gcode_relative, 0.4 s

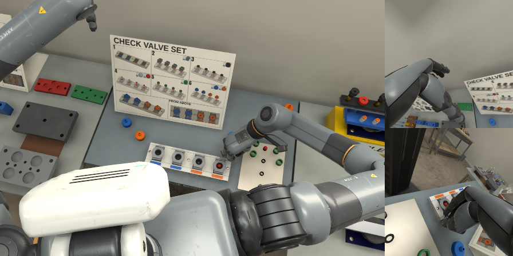R 330 -286 65, 0 -1 -100, -11 99 0, 6, tips 16 34 123, 24 57 125, 6 56 124, -13 41 62. L 624 47 506, 0 0 -100, -100 0 0, 96, tips 17 13 122, 29 -106 123, 6 -107 125, -18 -107 121. Camera 24 -73 1032, 41 -9 -91, -21 -98 0

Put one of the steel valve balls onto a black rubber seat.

T1 G91 G1 X20.3 Y86.9 Z9.5 A0.2 B0.2 C-14.0 S0.0
